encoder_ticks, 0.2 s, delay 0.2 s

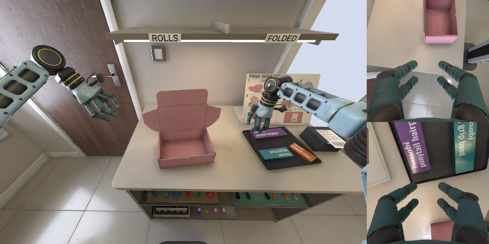R joints 99 44 -104 59 -79 88 18, 586 -357 99, -2 3 -100, -100 8 2, 40, tips 19 -28 131, 19 28 131, -19 28 131, -19 -28 131. L joints 89 57 -67 75 112 -98 31, 534 285 228, 4 -50 -87, -99 -11 2, 39, tips 18 28 131, 19 -28 131, -19 -28 131, -19 28 131. Torso joints 616. Base. Head 0 41. Camera 139 0 523, 75 0 -66, 0 -100 0
3175,2552,870,2717,1153,3044,2254,40,19,-28,131,19,28,131,-19,28,131,-19,-28,131,3062,2696,1288,2905,3317,930,2402,39,18,28,131,19,-28,131,-19,-28,131,-19,28,131,616,0,0,2048,2048,2517

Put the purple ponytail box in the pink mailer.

3106,2505,870,2575,1135,2992,2003,40,19,-28,131,19,27,131,-19,28,131,-19,-28,131,3062,2696,1287,2907,3314,932,2404,39,18,27,131,19,-27,130,-19,-28,131,-19,28,131,616,0,0,2048,2050,2518
